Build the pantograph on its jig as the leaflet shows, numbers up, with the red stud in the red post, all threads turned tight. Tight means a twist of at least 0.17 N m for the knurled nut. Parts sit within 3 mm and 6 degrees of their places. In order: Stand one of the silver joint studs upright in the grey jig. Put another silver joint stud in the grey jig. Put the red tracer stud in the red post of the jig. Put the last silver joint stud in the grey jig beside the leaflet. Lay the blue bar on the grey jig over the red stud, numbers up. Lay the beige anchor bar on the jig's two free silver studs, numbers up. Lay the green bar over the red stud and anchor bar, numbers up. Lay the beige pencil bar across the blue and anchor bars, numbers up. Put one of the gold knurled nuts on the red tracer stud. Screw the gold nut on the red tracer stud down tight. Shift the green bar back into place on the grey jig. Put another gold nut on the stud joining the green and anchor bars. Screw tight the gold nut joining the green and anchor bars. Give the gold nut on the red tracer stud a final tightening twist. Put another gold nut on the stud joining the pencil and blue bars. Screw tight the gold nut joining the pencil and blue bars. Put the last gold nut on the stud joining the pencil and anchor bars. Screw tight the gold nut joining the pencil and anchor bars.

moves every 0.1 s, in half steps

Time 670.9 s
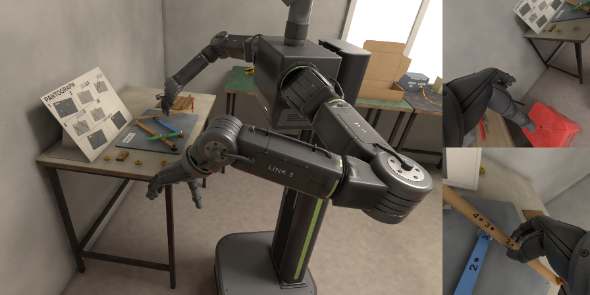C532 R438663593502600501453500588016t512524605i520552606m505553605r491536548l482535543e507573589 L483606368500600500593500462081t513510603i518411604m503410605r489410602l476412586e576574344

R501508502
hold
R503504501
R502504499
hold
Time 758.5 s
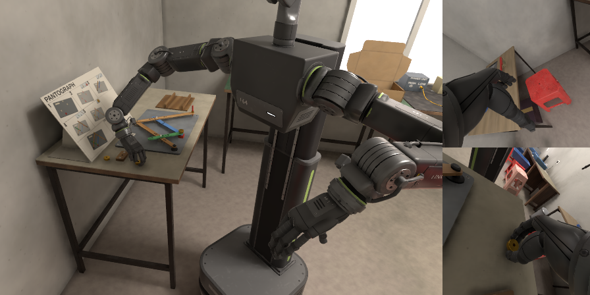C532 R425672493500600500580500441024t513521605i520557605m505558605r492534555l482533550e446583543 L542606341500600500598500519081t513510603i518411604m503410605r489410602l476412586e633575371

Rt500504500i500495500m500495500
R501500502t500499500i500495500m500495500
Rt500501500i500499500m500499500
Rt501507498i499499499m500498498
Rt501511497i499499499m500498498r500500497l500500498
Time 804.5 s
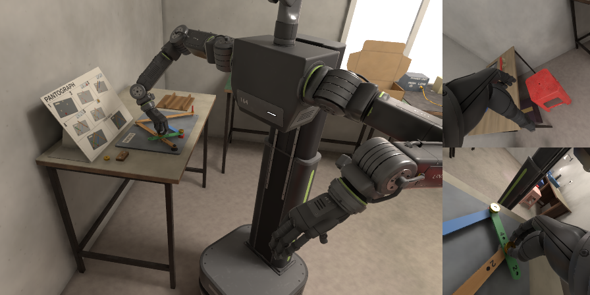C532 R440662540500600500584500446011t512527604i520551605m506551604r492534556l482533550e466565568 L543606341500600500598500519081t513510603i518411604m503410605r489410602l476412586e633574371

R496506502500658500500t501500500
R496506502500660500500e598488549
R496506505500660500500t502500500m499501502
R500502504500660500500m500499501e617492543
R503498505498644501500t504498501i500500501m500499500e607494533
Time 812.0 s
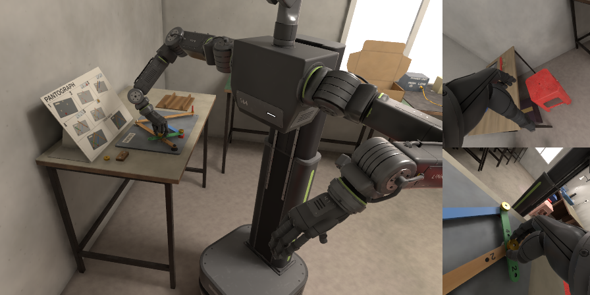C532 R440664540500600500598500479020t513523604i520555606m505556606r492534556l482533550e461567563 L542606341500600500598500519081t513510603i518411604m503410605r489410602l476412586e633574371

R500500500498600501500t501509497i499494498m500495498r500500497l500500498
R500498500498616501500t501511497i499494498
R500498500498624501500t502510497l501500498
R501498502500626500500t504511498i499492498m500495499r500500498l501501498
R503498501500620500500r500500498
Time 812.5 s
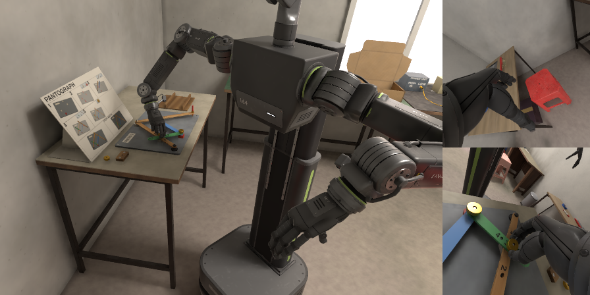C532 R439665539500600500547500412017t509525604i521554605m505554605r492534552l483533547e469564570 L542606341500600500598500519081t513510603i518411604m503410605r489410602l476412586e633574371

R501498502500588500500t507511497r500500498l500500498
hold
R503498501498520501500t510509498i498494498m500497498r500500498l500500498
Rt509507499r500500498
Ri497495498
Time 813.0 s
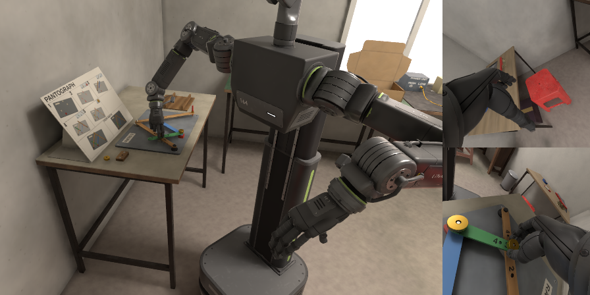C532 R440664540500600500519500402017t512524604i521553605m505555605r492534549l482534544e475562573 L542606341500600500598500519081t513510603i518411604m503410605r489410602l476412586e633574371

Rt505510497i497494498m500495498r500501498l500501499
R499498498500524500500t505512497i498493498
R500498500500566500500i498493498l500501499e552502524
R500500500500604500500r500501499e591510537
R500500500501626502500m500494498e608514539
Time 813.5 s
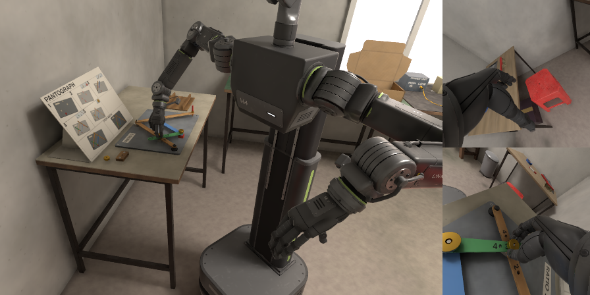C532 R440665540501600501482501402017t512525604i521553605m505555605r492535548l482535543e482562576 L542606341500600500598500519081t513510603i518411604m503410605r489410602l476412586e633574371

R499498498498612501500
R497498499496574502500
R499498498t508511497m499495498r499501499
hold
Rt508510497i498494498m499497499
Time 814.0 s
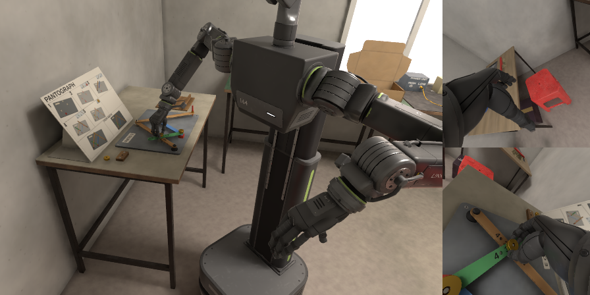C532 R440664540500600500444500417017t510524604i520553605m505554605r491536547l482535543e492563579 L542606341500600500598500519081t513510603i518411604m503410605r489410602l476412586e633574371

hold
R502500499500498500500t506508499i499495499m500498500
R502500499500486500500t502503500i500498500m500499500e501506502
R501500497500466500500t501500500i501501500m500501500
R502500499501432502500t501499500i500502500
R502500499500398500500t501498500i500502500m500503500
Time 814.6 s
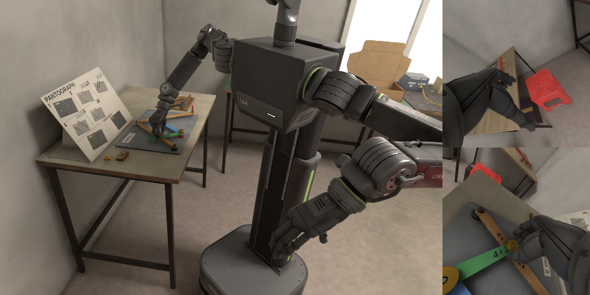C532 R440664539500600500454500411019t509522604i520554606m505554605r491536547l482535543e492565579 L542606341500600500598500519081t513510603i518411604m503410605r489410602l476412586e633575371

R500500500500376500500t501498500i500503500m500503500
R498500501502366499500t500497500i500504500m500503500
R499498503502364499500
R497496504502362499500e388492449
R497496504502362499500t501500500i500502500m500501500r500499503l500500501e387480443
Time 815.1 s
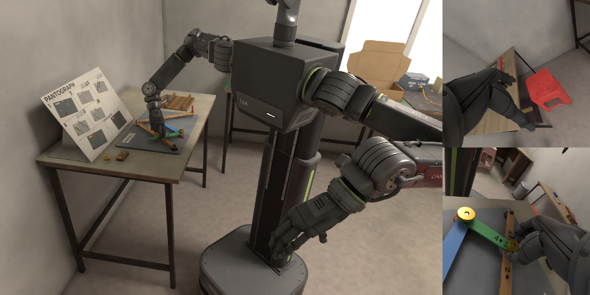C532 R440664540499600500547500412027t510518605i520559606m505558605r491536547l482535543e476569573 L542606341500600500598500519081t513510603i518411604m503410605r489410602l476412586e633574371

R498498501502362499500t502501500i500501500l500498505
R501502497501362497500m501501500r500498506
R501502497501368497500l500500503
R501500497501404497500r500499504l501500501
Rt501500500l501500501
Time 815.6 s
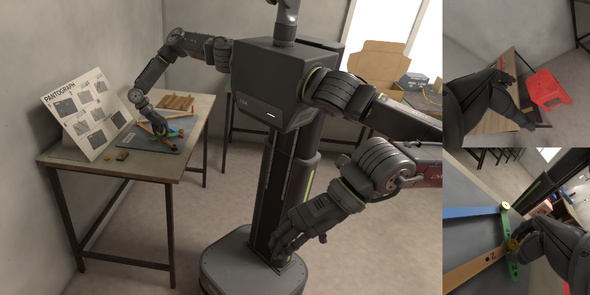C532 R439664539500600500599500484027t512519605i520560606m505559605r491534553l481534548e461568564 L542606341500600500598500519081t513510603i518411604m503410605r489410602l476412586e633574371

hold
Rr500500502l500500501
R501500502500498500500l500500501
Rl500500501
hold
hold
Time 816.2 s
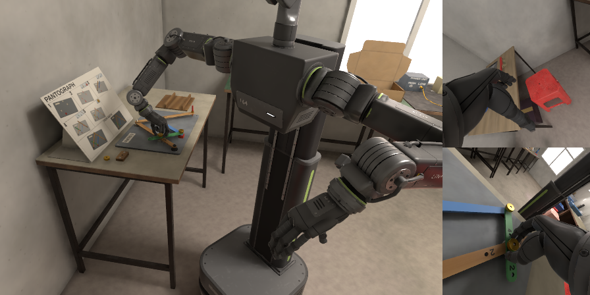C532 R439664539500600500600500493027t513519605i520560606m506559605r491534556l482533549e460568563 L542606341500600500598500519081t513510603i518411604m503410605r489410602l476412586e633574371

R503498501500506500500t500505500i500494500m500495500
R503498501500514500500
R503498501500530500500t500505500i500494500
R503500501498548501500t500502499i499498499m500499499
R500500500498576501500t501506498i499496498m500498498r500500498l501500499
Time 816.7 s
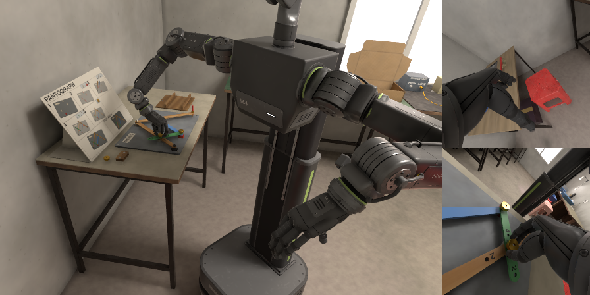C532 R440664539500600500598500479020t512523605i521555606m506556605r491534556l482533550e461568564 L542606341500600500598500519081t513510603i518411604m503410605r489410602l476412586e633574371

R500500500500600500500t502511497i499495498m499496498l501500498
R501498502500616500500r500500497
R503498501500624500500i499494498m500496499l501500498
R504498503500626500500r500500498l501500498
R503498501500622500500t507510497r500500498
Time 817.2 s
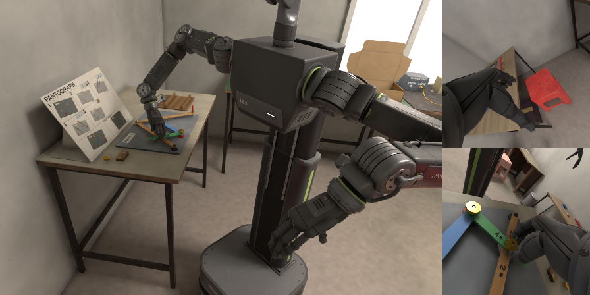C532 R439665539500600500548500412016t508525604i520554605m505552604r491533552l483533547e470565570 L542606341500600500598500519081t513510603i518411604m503410605r489410602l476412586e633574371

R504498503498588501500t509511497m500499500r500500498l500500498
R505498502498550501500
R505498502i499494499m499497500r500500498l500500498
hold
Rt510510498m500496499r500501498l500501498
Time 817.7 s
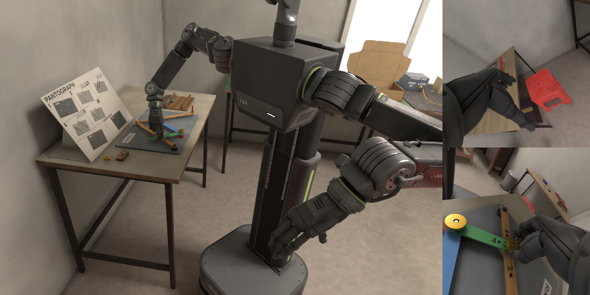C532 R439664539500600500519500402015t508526603i521554605m505553605r492533549l482533544e476563574 L542606341500600500598500519081t513510603i518411604m503410605r489410602l476412586e633574371

hold
R505498502500492500500t505505499i499497499m500499499l500501500
R505498502500478500500t500500499i500501500m499500500r500499501l500499501
R507500501500448500500t500499500m500501500r500499501l500499501
R504500500500414500500t500498500i500502500m500502500
R503500501500386500500t501498500i500502500m500502500
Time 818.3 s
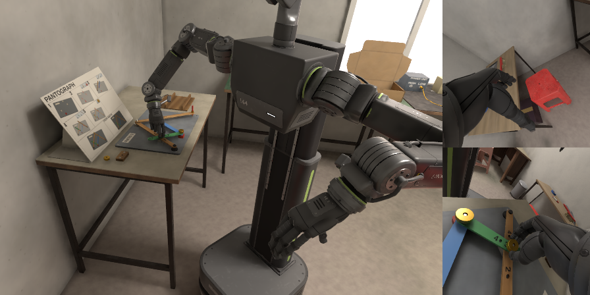C532 R440664539500600500542500409019t507523604i521555605m505554605r492533550l482533544e472564572 L542606341500600500598500519081t513510603i518411604m503410605r489410602l476412586e633574371

R501500502500370500500t501498500i500503500m500503500
R500498500502364499500
R500498500502362499500t500499500
R500498500502386499500
R498500501502426499500t502499500i500501500m500502500r500500503l500500502
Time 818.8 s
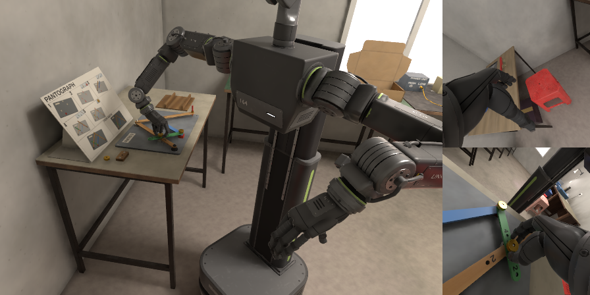C532 R440664539500600499597500478024t508521604i521558605m505557605r492533550l482533544e461567564 L542606341500600500598500519081t513510603i518411604m503410605r489410602l476412586e633574371

Rt503499501l501500503
Rt503499501i499501500l501499503
Rr500500502l501499502
Rt502499500r500500502l500499502
Rt501503500i500497500m501498500r500501503l500500503
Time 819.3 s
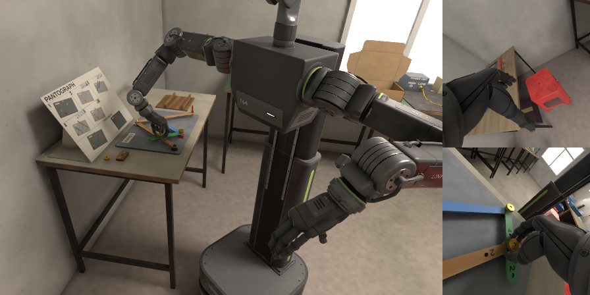C532 R439665539500600500600500493027t512520604i520559605m505559605r492533553l482532548e460568562 L542606341500600500598500519081t513510603i518411604m503410605r489410602l476412586e633574371

R503498501t501505500i500495500m501496500l500501502
R503498501500502500500
Rt500504500i500496500m500496500
Rt500504499i500498499m500499499r500500499
R500500500500502500500t501510497i499496498m499497498r500500497l500500498
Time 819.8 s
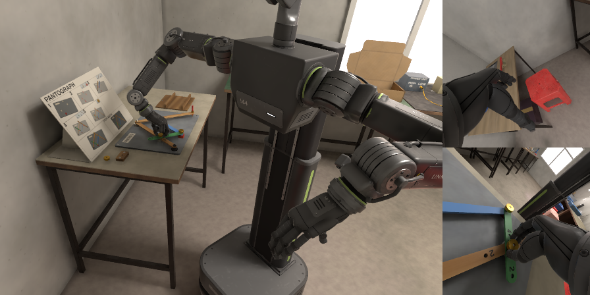C532 R440664539500600500600500492020t512524605i520556605m506556605r492534555l482533550e460568563 L542606341500600500598500519081t513510603i518411604m503410605r489410602l476412586e633574371

R500500500500504500500t502515495i499494498m499494497
R503498501500506500500l501500498
R503498501499510503500i499492498m500493498r500500498l501500498
R503498501499524503500r500500498
R503498501500540500500r500500498l500500498
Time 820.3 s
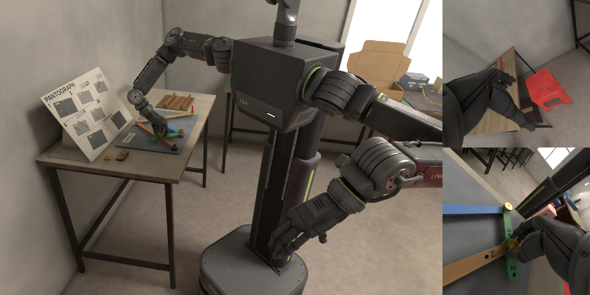C532 R440665539500600500599500483017t512525604i520555605m505555604r492534552l483533547e460567563 L542606341500600500598500519081t513510603i518411604m503410605r489410602l476412586e633574371

R503498501500560500500r500500498l500500498
R503498501500574500500
R503498501500584500500t503511497i498494499m500496499r500500498l500500498
R503498501500590500500t505513496i498493498r500500498l500501498
R503498501498592501500t507514496m500495498r500501498
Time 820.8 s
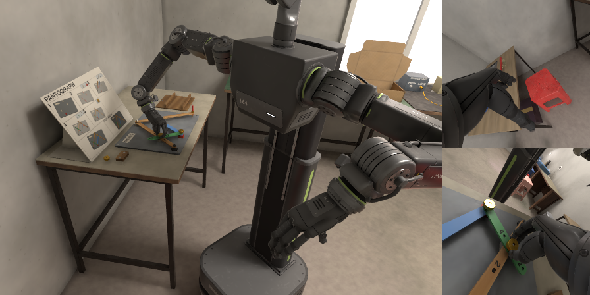C532 R440665539500600500576500435016t507526603i520554605m505555605r492534549l482534544e464566566 L542606341500600500598500519081t513510603i518411604m503410605r489410602l476412586e633574371

R503498501498590501500e544486531
R503498501498582501500t510514496l500501499
R504498503500570500500
R506498503500546500500t512513496i499492498m500499500r499501499
R509498504500526500500
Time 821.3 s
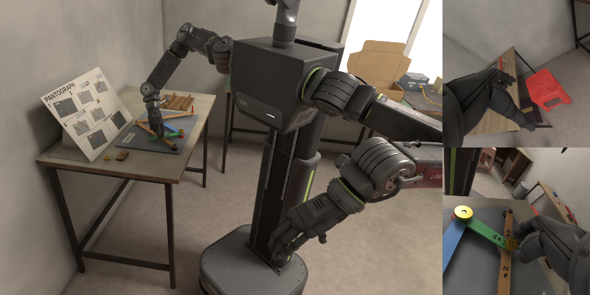C532 R439665539500600500538500408012t506528603i520554605m505551603r492535548l482535543e472563571 L542606341500600500598500519081t513510603i518411604m503410605r489410602l476412586e633575371

Rt508513497m500496499
R508498502
Rt508512497i499493498r500501500
Rt509509498m500498499
R506498503500490500500t509506499i499496499m500499500l500500501
R506498503500476500500t509499501i499501500m500504501r500500502l501499502
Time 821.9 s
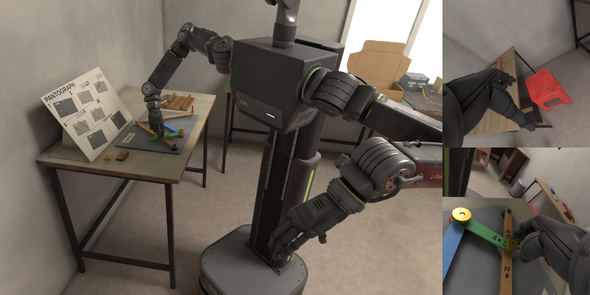C532 R439664539500600500535500406011t504529603i520554605m506552604r491536547l482535543e472563572 L542606341500600500598500519081t513510603i518411604m503410605r489410602l476412586e633575371

R506498503500470500500t508490501i500507500m500509501r500498506l501499504
Rt508488501i500508500m500511501r500498507l501498506
Rt507489501i500508500
Rt502494500i500504500r500499503
hold
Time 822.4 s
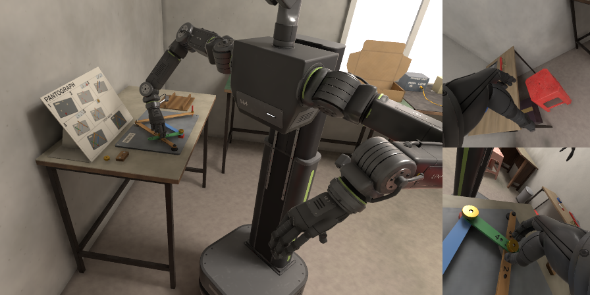C532 R440664540500600500546500411035t513515604i520563605m506563605r491534555l482533549e471563571 L542606341500600500598500519081t513510603i518411604m503410605r489410602l476412586e633575371

Rt499500500r500500501l500500501
hold
hold
R503486501500484500500t500502500m500499500
R505472502500468500500t500507499i500497500m500497499r500500499l500500499
R525468512500454500500t500502500i500499500m500499500r501500500l500501500
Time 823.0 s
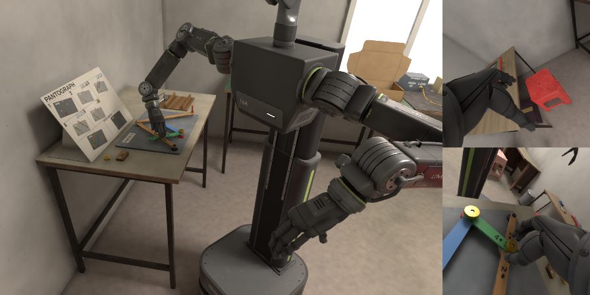C532 R440663540500600500553500415033t513517604i520563605m506562605r491534555l482533550e471563571 L542606341500600500598500519081t513510603i518411604m503410605r489410602l476412586e633575371

R550472525500450500500t500507499i500496499m500497499r500500499l500500499
R573482538500450500500t500498500i500499500m500500501r500500501l500500501
R587490546500454500500e546482522
R589496547500460500500t500497501i500501501e548480522
R586500544500464500500
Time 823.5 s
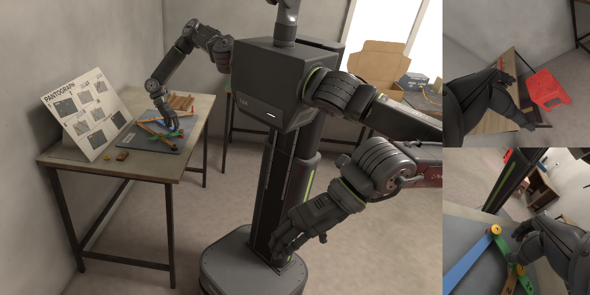C532 R451659546499600500576500435030t513518604i520561605m506561605r492534556l482533550e478559574 L542606341500600500598500519081t513510603i518411604m503410605r489410602l476412586e633574371

R567510534499474498500
R544518522501482497500
R522522511
R509524504
R504520503
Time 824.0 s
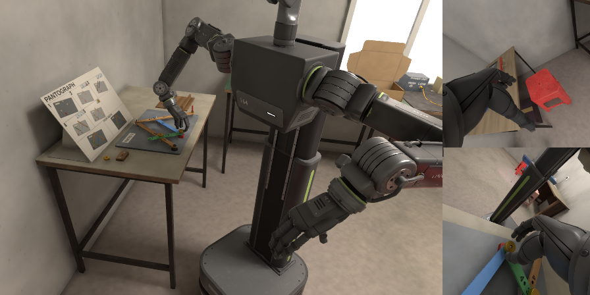C532 R462662551500600500585500448031t513518605i520561606m506561606r492534556l482533550e480558575 L542606341500600500598500519081t513510603i518411604m503410605r489410602l476412586e633574371

R503514501
R502508499
hold
R500502500
hold
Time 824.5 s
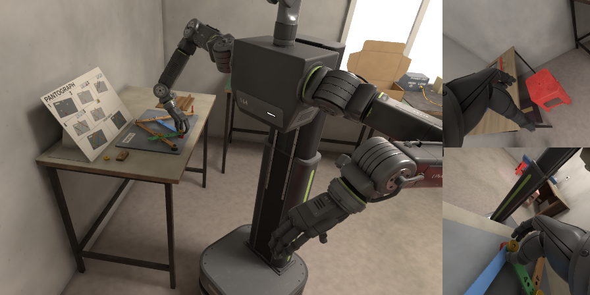C532 R462664551500600500585500448031t513518605i520561606m506561606r492534556l482533550e478559574 L542606341500600500598500519081t513510603i518411604m503410605r489410602l476412586e633574371

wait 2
Rt500506500i500494500m500494500
R501500502
Rt500506500i500494500m500494500
R501500502498502501500t500503499i500498499m500498499r500500499
Rt501507498i499497499m500497498r500500498l500500499
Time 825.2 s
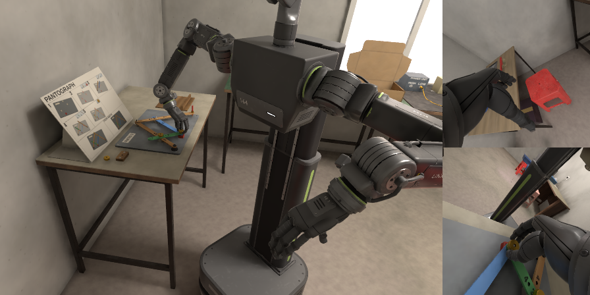C532 R462664551500600500585500447020t513523605i520555605m506556606r492534556l482533550e478560574 L542606341500600500598500519081t513510603i518411604m503410605r489410602l476412586e633574371

R501500502500504500500t501513496i499495498m499494497r500500497l501500498
R502498499500506500500t501515495i499493498m499493497
R502498499500512500500t501514496r500500498l501500498
R502498499500524500500m500492498r500500498l501500498
R502498499500540500500r500500498
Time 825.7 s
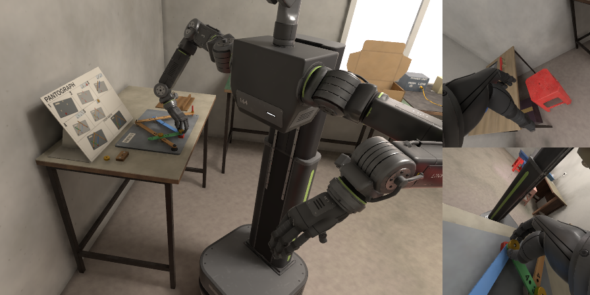C532 R462665552500600500582500443017t512525604i520553605m505556605r492534553l483533548e479559575 L542606341500600500598500519081t513510603i518411604m503410605r489410602l476412586e633574371

R502498499500558500500t502514496r500500498l500500498
R502498499500574500500
R502498499500586500500t504514496r500500498l500500498
R502498499500592500500
R499498498501592502500t508514496m499492497r500500498l500501498
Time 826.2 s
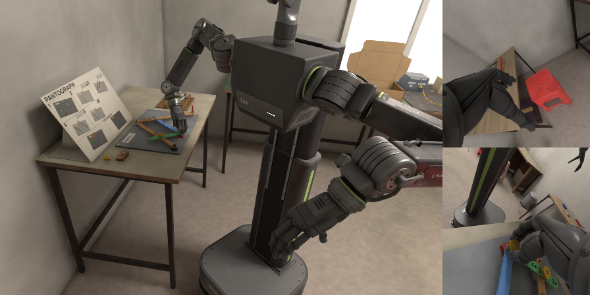C532 R462664552500600500543500410017t508525604i520553605m505555605r492534550l482533545e488559578 L542606341500600500598500519081t513510603i518411604m503410605r489410602l476412586e633574371

R500500500500588500500e583510518
R503500501500580500500e591516516
R503498501498568501500t510514496i498494498r500501499l500501499
R503498501498546501500
Rt512514496
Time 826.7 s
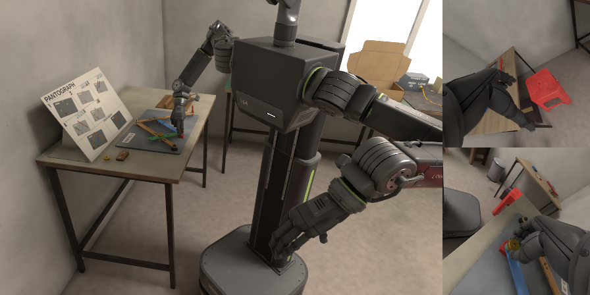C532 R462664551500600500494500400016t507525604i520553605m505555605r492534548l482534543e503561581 L543606341500600500598500519081t513510603i518411604m503410605r489410602l476412586e633574371

R502498499500510500500
Rt513514496i499493498r499501499
hold
hold
R503498501501486502500t507507498i499497499m500497498
R503498501501472502500t499500500i499500500m500499500r501499500
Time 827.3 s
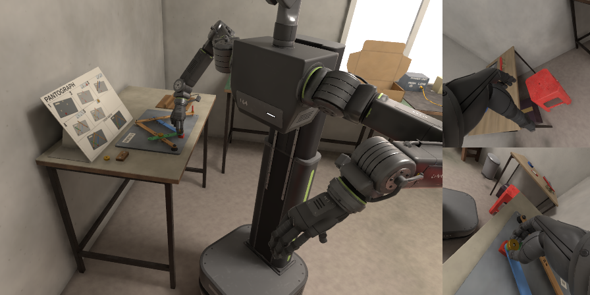C532 R462664551500600500488500401016t508525604i520553605m505555605r491535547l482535543e504561581 L542606341500600500598500519081t513510603i518411604m503410605r489410602l476412586e633574371

R503498501500474500500t500499500i500501500m500501500
R503498501500484500500t500498500i500502500m500502500
Rt501498500i500502500m500503500
Rt501497500i500503500m500503500
Rt502493500i500506500m500506500r499500503l500500502
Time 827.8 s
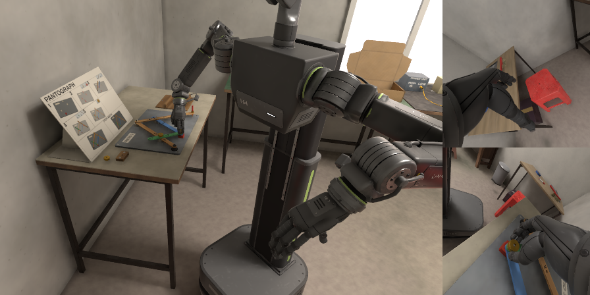C532 R462664552500600500501500400023t507522604i520556605m505558605r492534547l482535543e502561581 L543606341500600500598500519081t513510603i518411604m503410605r489410602l476412586e633574371

Rt503494500i500506500r500499503l500499503
Rt504496501r500500506l501498503
Rm501502500r500500504l500499504
R500490500i500501500r500500503
R500470500t501500500r500500502l500500503
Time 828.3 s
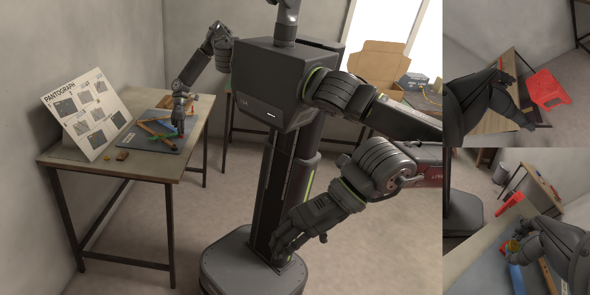C532 R462664551500600500501500400034t512516605i520562605m505563605r492534553l482533548e502561581 L543606341500600500598500519081t513510603i518411604m503410605r489410602l476412586e633574371

R500444500
R500420500r500500502
R500414500l500500501
R500426500
R502448499
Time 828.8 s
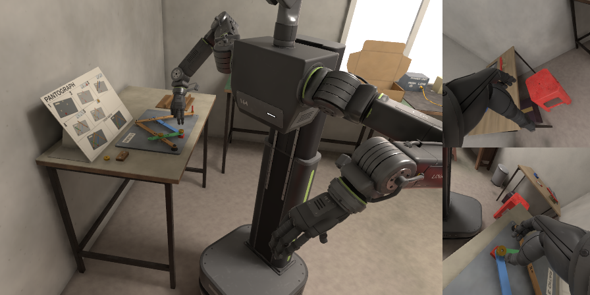C532 R462651552500600500501500400034t512516605i520563605m506563605r492534555l482533550e507551580 L543606341500600500598500519081t513510603i518411604m503410605r489410602l476412586e633574371

R500470500
hold
R500496500
hold
hold
B498496500
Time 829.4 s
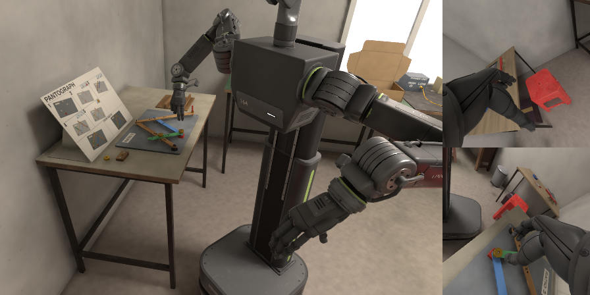C532 R462646551500600500501500400034t512516605i520563605m506563605r492534556l482533550e509549580 L543606341500600500598500519081t513510603i518411604m503410605r489410602l476412586e633574371

B493485499
B487471498
B482460497
B480456497
B482461497
